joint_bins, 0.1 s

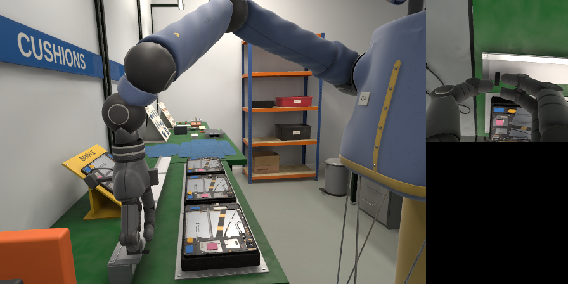R joints 113 -13 -129 71 -53 36 -92, 811 260 866, -3 0 -100, 1 -100 0, 12, tips 0 -18 159, 15 16 160, -15 16 160. Torso joints 602. Base. Camera 692 769 1163, -7 -98 -18, -100 7 -3

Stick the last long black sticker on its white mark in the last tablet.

127 128 128 128 128 127 128 20 128 128 128 128 128 128 128 128 128 128 128 128 128
